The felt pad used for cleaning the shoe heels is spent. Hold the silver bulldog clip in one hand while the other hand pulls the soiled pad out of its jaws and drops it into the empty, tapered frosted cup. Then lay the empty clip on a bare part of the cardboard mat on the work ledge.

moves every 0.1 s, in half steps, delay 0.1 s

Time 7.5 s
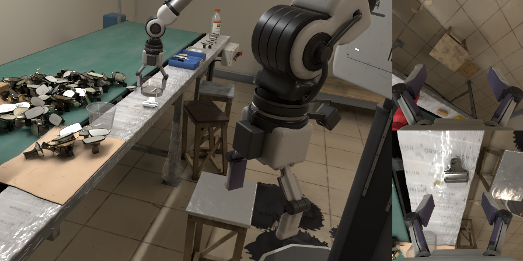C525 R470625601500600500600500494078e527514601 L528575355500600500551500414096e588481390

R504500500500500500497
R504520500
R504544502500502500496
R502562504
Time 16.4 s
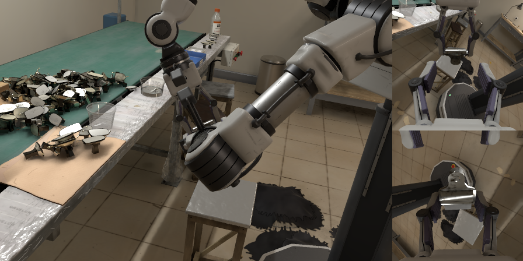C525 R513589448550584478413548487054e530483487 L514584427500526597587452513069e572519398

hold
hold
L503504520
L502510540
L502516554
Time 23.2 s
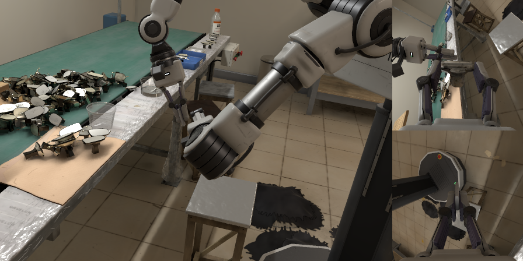C525 R499598479538589476408540504004e516483514 L514588442500526597550584478054e569519407

R425522585515526519500
R425522585515526519500
R425522587515526519500
R425522587515526517500
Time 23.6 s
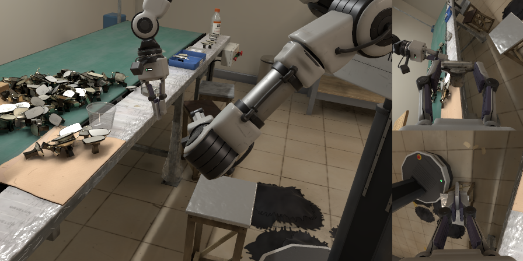C525 R484603496523595478407528523004e512486529 L514588442500526597550584478054e569519407

R425520587513526517500
R423520587513526519500
R423520587515526519500
R423522587515526519500
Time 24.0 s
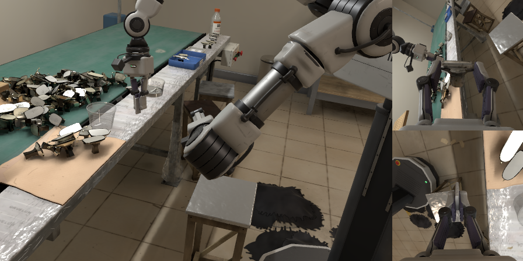C525 R469608513509598482410516541004e509491542 L514588442500526597550584478054e569519407

R425520587515526519500
R425520587513526519500
R425520587513526517500
R431518581513524517500
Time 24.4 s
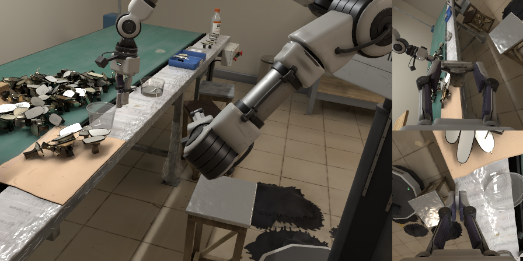C525 R454612531495599490418502557004e507498550 L514588442500526597550584478054e569519407

R439514571513522515500
R452510556511518514500
R466508541508514512500
R481502523
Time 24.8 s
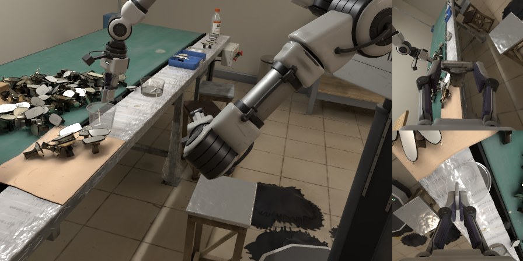C525 R441616545486599498427491568004e505506552 L514588442500526597550584478054e569519407

hold
hold
hold
hold
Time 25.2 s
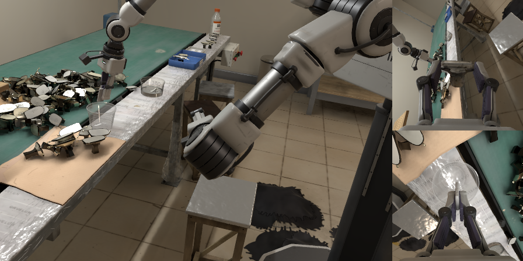C525 R438617548483598501430487570004e505508553 L514588442500526597550584478054e569519407

hold
hold
R506496500
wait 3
R504510502
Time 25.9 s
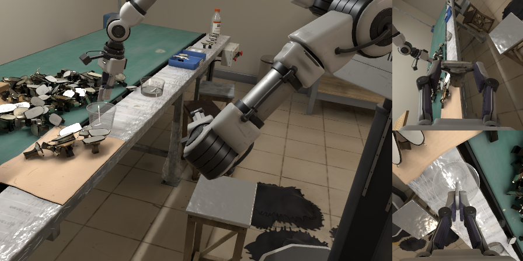C525 R439617548483598501430487570004e505508553 L514588442500526597550584478054e569520407

R504528504
R504542506
R504542506
R504536506
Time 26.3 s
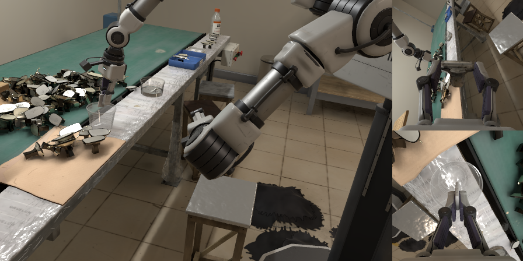C525 R439623549483599501430487570004e504512551 L514588442500526597550584478054e569519407

R506528504500500502513
R504514502
R504504500
R504498500
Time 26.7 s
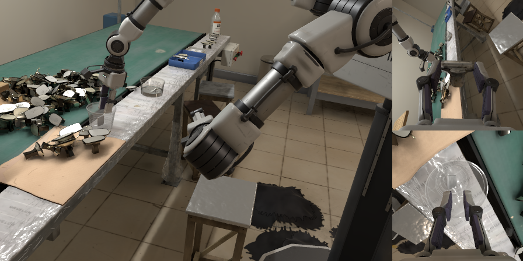C525 R439629550482598501430487570019e504517550 L514588442500526597550584478054e569519407

hold
hold
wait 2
R504470500 L500496500504498494500
R504442498 L496496500505494486500
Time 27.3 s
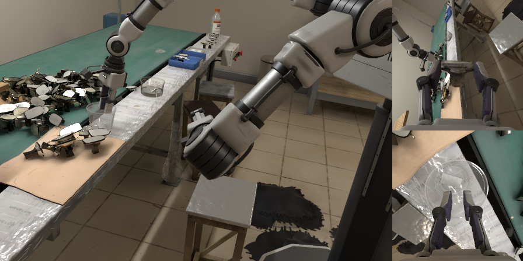C525 R439629550482598501430487570019e504518550 L514588442500526597550584478054e569520407

R508410492498498500500 L494496502509492478500
R517398479498494498500 L492496502511490474500
R532404455496486498500 L488496502513488469500
R547422428494478498540 L486498503513486467500
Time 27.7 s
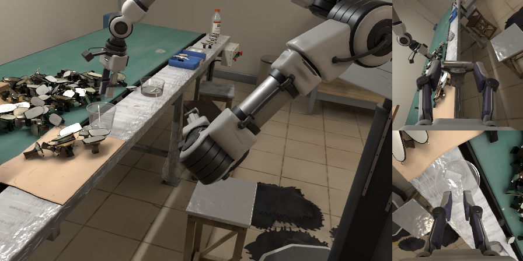C525 R440612547482598499428487568019e506505555 L512588442498520598564576486054e569523406

R558442408490470498540 L486498503513486467500
R562452399490468496540 L488498502513486467500
R566458397488466496536 L486496503513486467500
R568458397488466496500 L486496503513486465500
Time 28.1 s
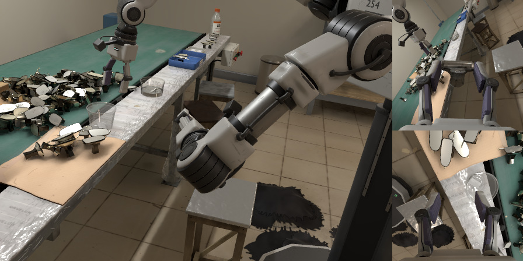C525 R451601529484598490416492554065e510491554 L508588443493512599580560498054e569528406

R568460397488466496500 L488496502513486465500
R568460397488466496500 L488496502513486467500
R568460395488466496500 L486498503513486467500
R566460397486466499500 L486498503513488467500
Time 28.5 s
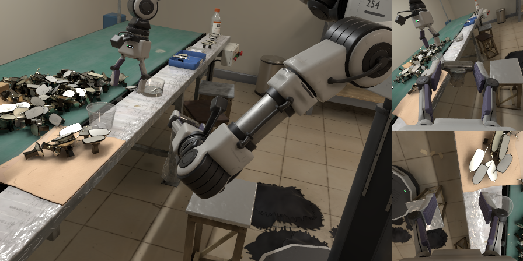C525 R463594509489597480406496534070e514481546 L505588443486506599592539510054e570531406

R566460397486466499500 L488496502513488467500
R566460399486466497500 L488496502513486467500
R566460399486466497500 L488496502511488470500
R566460397486466497500 L490498502509490474500
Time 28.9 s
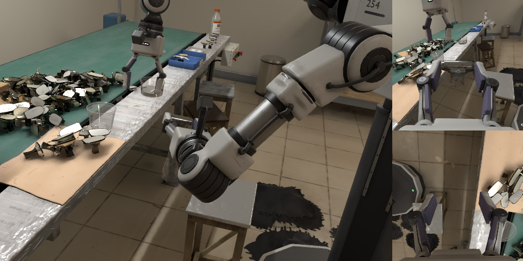C525 R476586489495596471401499512070e519472533 L501587444479502598597515521054e570533406

R566460397486466497500 L492498502507492480500
R564458395486464499500 L496498500507492484500
R560462403486466499500
R556466412488470496500
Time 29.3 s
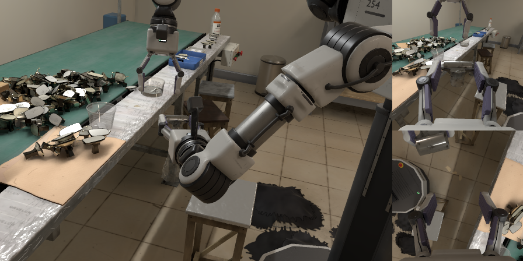C525 R488579469504593464401499489070e527466517 L499588444474500597597501526054e569533407

R545472430490478496500
R534478447492482498500
R521488469
hold
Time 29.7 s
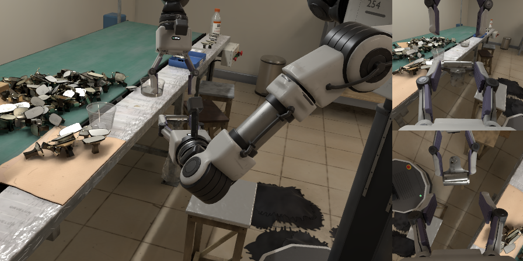C525 R496574457510591461403500475070e534464505 L499587444474500596596500526054e569533407

hold
hold
R502498500498500500500
R504500498
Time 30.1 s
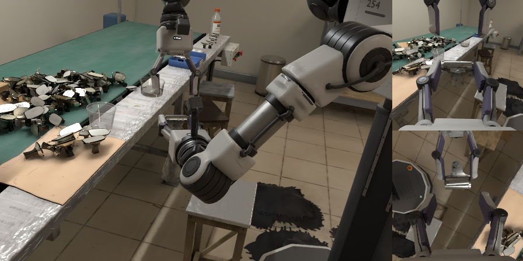C525 R496574456511591460403500474070e535464503 L499587444474500596596500526054e569533407

R506512494
R506528490
R507538484
R507540484
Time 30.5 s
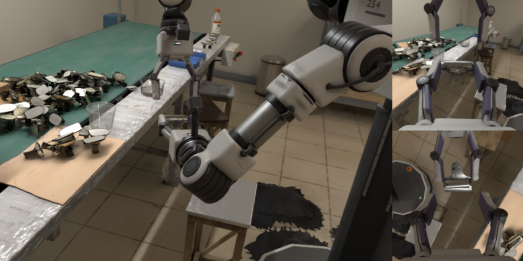C525 R496578455511591460403500474070e534465502 L499587444474500596596501526054e569533407

R507536484
R508528488
R506516494
hold
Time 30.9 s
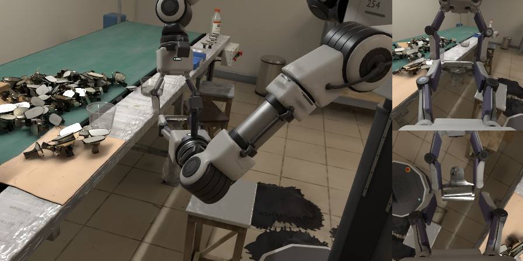C525 R497585452511591460403500474070e532471497 L499587444474500596596500526054e569533407

hold
R502498500500500502460
R502498500500500500460
R504498500500500500460
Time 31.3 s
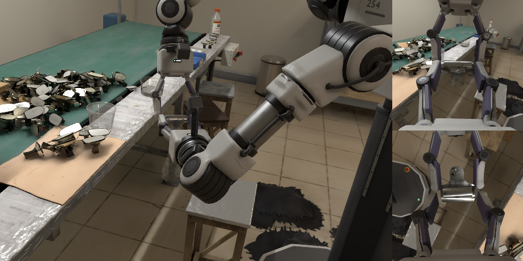C525 R497585452510591460403499474056e532471497 L499587444474500596596501526054e569533407

R504498500500500500490
R504498500500500500490 L502498502500500500500
R504498500500500500490
hold
hold
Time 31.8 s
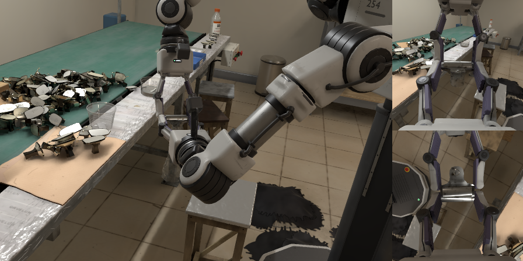C525 R497585452510591460403499474054e532471497 L499587444474499597597500526054e569533407

L504496500500500500517
hold
hold
hold
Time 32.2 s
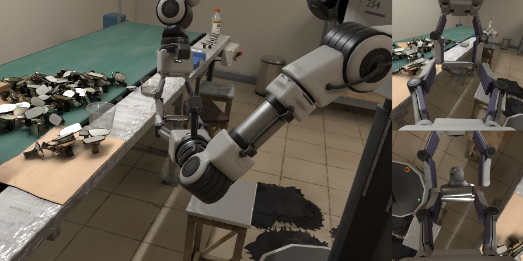C525 R497585452510591460403500474054e532471497 L499587444474499597597500526072e569533407

L506498490
L513498467
R498500512 L522498439
R489500534502504500500 L527498417
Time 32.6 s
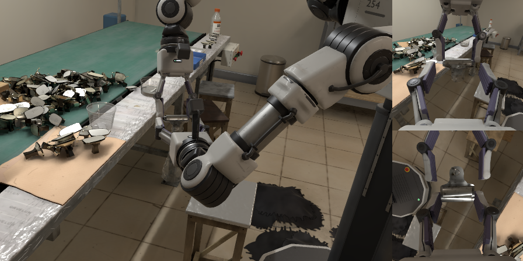C525 R497585452510591460403499474054e532471497 L500587440474500597597500526072e570533405

R478506547506512498500 L528498409
R466514541510524498500 L528498411
R461522526516532495500 L525498423
R459526516518536495500 L521498437500500500500
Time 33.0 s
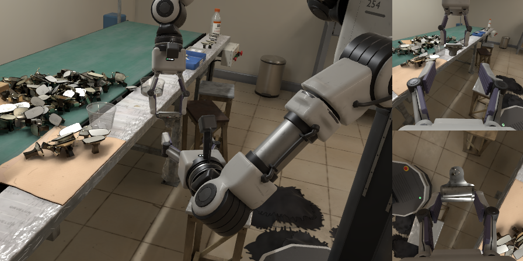C525 R492587459508592462401502484054e528472503 L505587422474500596596500526071e574535395

R458528512518538497500 L516498457
R458526512518540499500 L509498482
R458526512516542499500
R456526512514542499500
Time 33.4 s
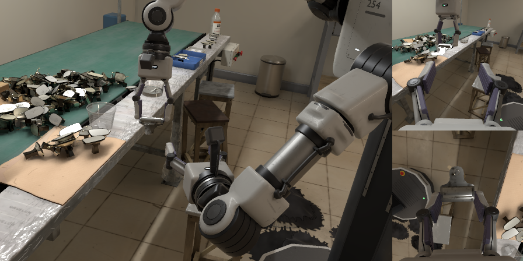C525 R483593462502596472401506511054e525477502 L507587415474500596596500526071e576537390

R456526512512540502500
R458526510512540504500
R458526510510542506500
R458526510510542508500
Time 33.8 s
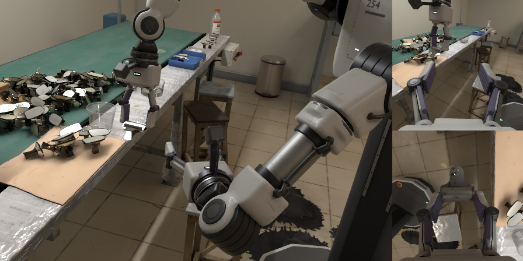C525 R474598464496598480407503538054e522483500 L507587415474500596596500526072e576537390

R456524512508542510500
R456524512506542510500
R456524510504542510500
R456526510502542512500
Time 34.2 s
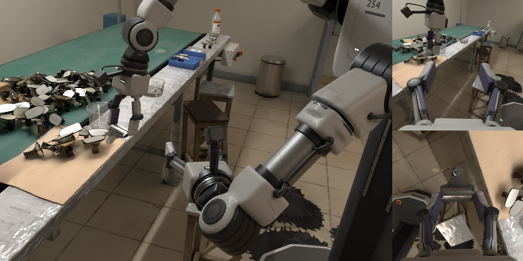C525 R465604466486598488422497562054e519490499 L507587415474500596596500526072e576537390

R458526510500542512500
R458526510499542514500
R456524510497542516500
R456524512497540516500
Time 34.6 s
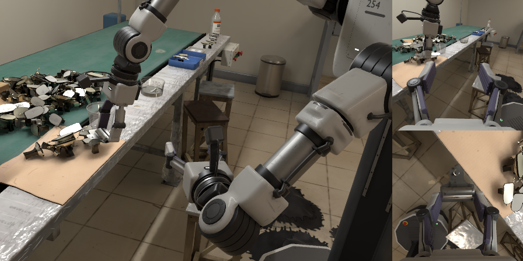C525 R457609468477597493443492582054e517497498 L507587415474500596596500526072e576537390

R456524512495540516500
R458526510493538516500
R458526510489540516500
R456524510489538518500
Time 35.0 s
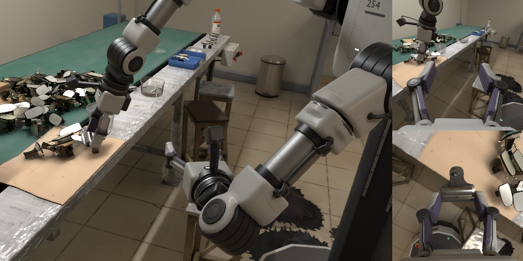C525 R447614470466594497467491594054e515505497 L507587415474500596596500526072e576537390

R458532510489536518500
R462546510489534516500
R468562507489530514500
R478574505492520510500
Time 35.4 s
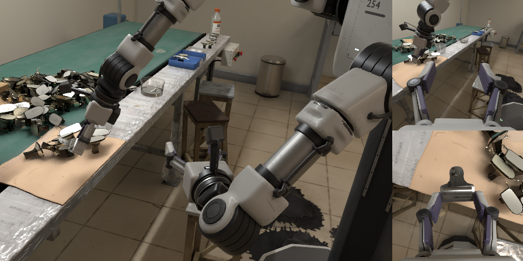C525 R439622472456590500492497600054e513515498 L507587415474500596596500526072e576537390

R490576502496512508500
R498566500
R504542500
R506518500
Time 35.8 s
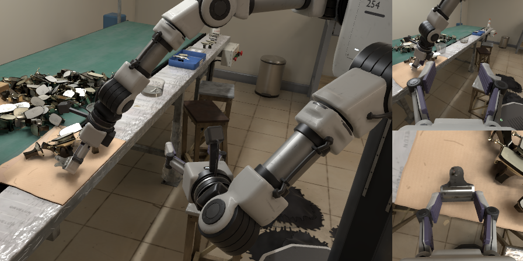C525 R436636472453588501500499600054e513532497 L507588415474500596596500526072e576537390

hold
hold
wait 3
R506498502
R506498504
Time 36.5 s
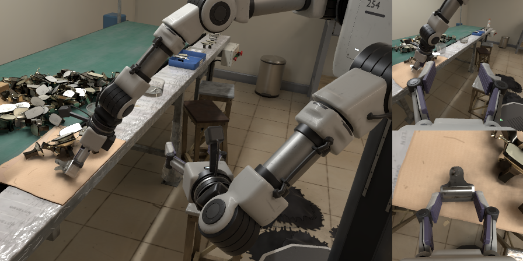C525 R436638472452588501500499600054e513535497 L507587415474500596596500526072e576537390

hold
hold
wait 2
R506500502
R506504502
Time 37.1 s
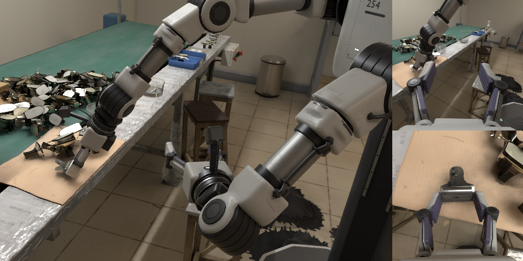C525 R436638472452588501500499600054e513535497 L507587415474500596596500526072e576537390

R506506502
R504504502
R504502500
R504502502
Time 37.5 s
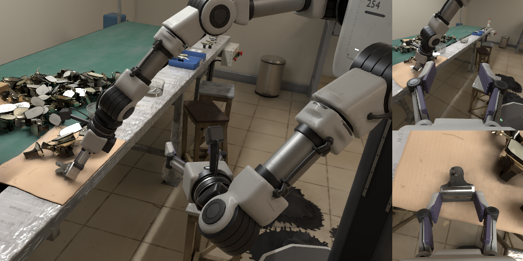C525 R436640472452588501500499600054e513536497 L507587415474500596596500526072e576537390

R506504502
R504504502
R504504502
R504504502
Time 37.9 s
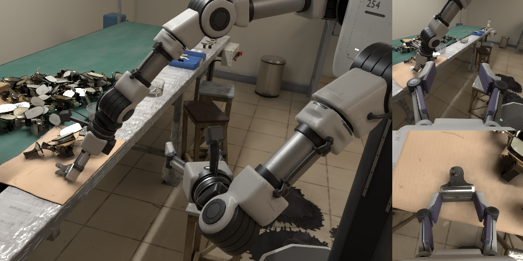C525 R436641472452588501500499600054e514538497 L507587415474500596596500526072e576537390

R506496502
hold
hold
hold
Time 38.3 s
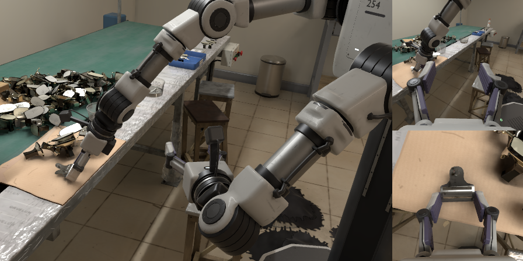C525 R436641472452588501500499600054e514538497 L507588415474500596596500526072e576537390

hold
hold
R506496502500500500516
hold
hold
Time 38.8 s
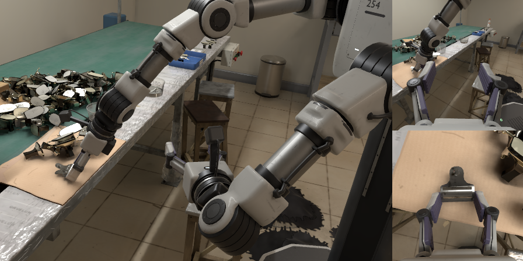C525 R436641472452588501500499600057e514538497 L507587415474500596596500526072e576537390

hold
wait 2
R506490502
R510468502
R512440502
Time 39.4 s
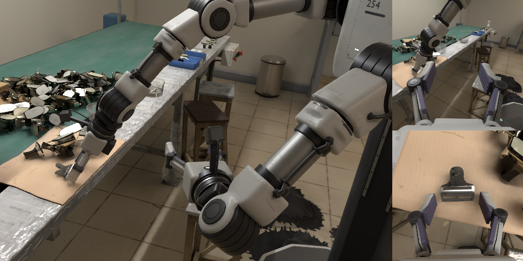C525 R436641472452588501500499600070e514538497 L507587415474500596596500526072e576537390

R516412501
R520398501
R522394501
R520404501
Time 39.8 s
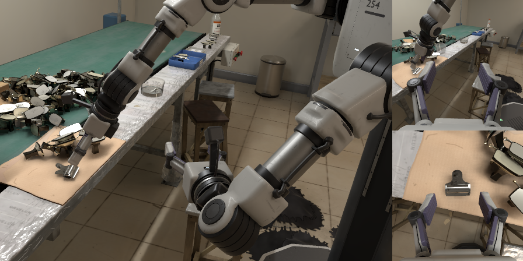C525 R438626472452588500499499600070e513520497 L507587415474500596596500526072e576537390

R518424503
R514444503
R510470502
hold
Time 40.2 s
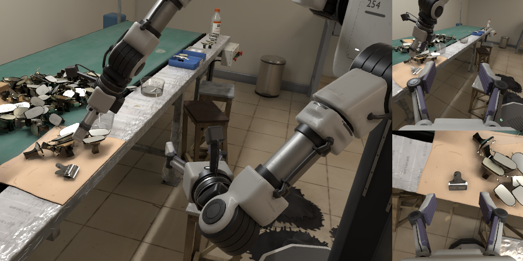C525 R441611472452588500499499600070e515505498 L507587415474500596596500526072e576537390

R504498502
hold
hold
hold
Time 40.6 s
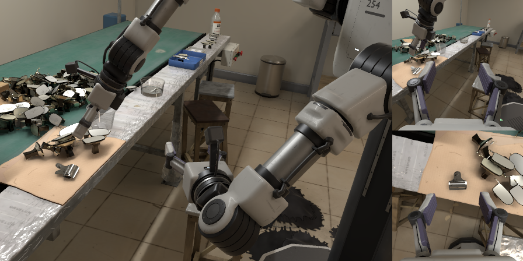C525 R441610472452588501500499600070e515504498 L507588415474500596596500526072e576537390

hold
hold
hold
hold
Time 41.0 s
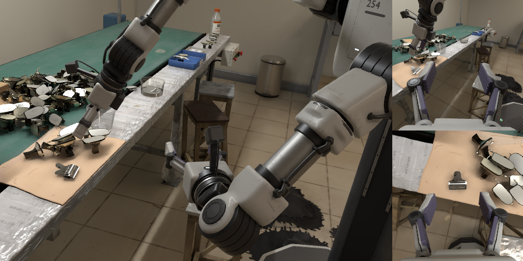C525 R441610472452588501500499600070e515504498 L507587415474500596596500526072e576537390

hold
hold
hold
hold
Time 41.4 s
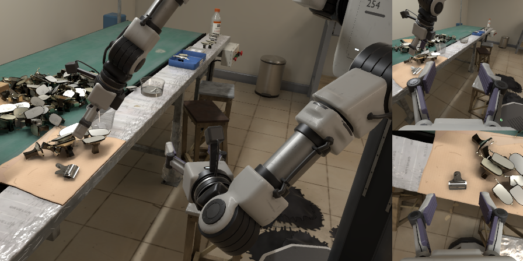C525 R441610472452588501500499600070e515504498 L507587415474500596596500526072e576537390

done
